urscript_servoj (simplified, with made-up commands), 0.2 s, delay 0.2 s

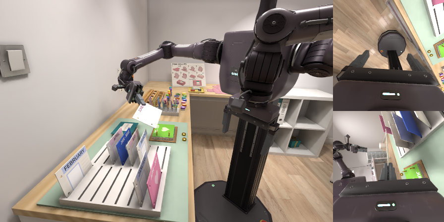R joints 98 83 -115 89 -53 66 -79, 437 -325 196, 4 91 -41, 15 -41 -90, 1. L joints 121 45 -115 117 -76 28 159, 397 161 222, -15 -10 -98, -1 -99 10, 110. Torso joints 718. Base. Camera 839 348 465, -59 -72 -36, -78 63 3
right: servoj([1.7028, 1.4428, -2.0034, 1.5461, -0.9284, 1.1496, -1.3738])
right: rq_move(252)
left: servoj([2.1204, 0.7845, -2.0129, 2.0411, -1.3192, 0.4956, 2.7736])
left: rq_move(0)
set_torso([0.718])
set_base([0.000, 0.000, 0.0000])

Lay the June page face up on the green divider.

right: servoj([1.5961, 1.5050, -2.1235, 1.4807, -1.1378, 1.3731, -1.5860])
right: rq_move(254)
left: servoj([2.1198, 0.7841, -2.0135, 2.0394, -1.3189, 0.4953, 2.7723])
set_base([0.000, 0.000, -0.0001])
